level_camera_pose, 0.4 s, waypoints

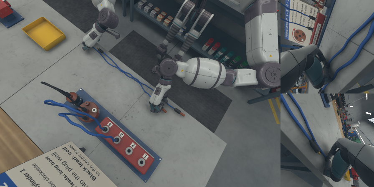R -291 714 597, -45 81 37, -64 0 -77, 2, tips 24 42 133, 27 74 134, 9 54 81. L 183 714 164, 43 81 -40, 67 1 74, 4, tips 24 -40 132, 27 -75 135, 9 -54 81. Base. Camera 719, 8 94 33, 100 -8 0
R427679399455581537436500423002t500500500i500500500m500500500 L546678291543581460567501574004t500500500i500500500m500500500 B500500500

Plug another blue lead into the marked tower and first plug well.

R427679400455581538436500423000t501510495i502488495m500502498 L544674293528592474567500574000t501494498i502507497m500498497
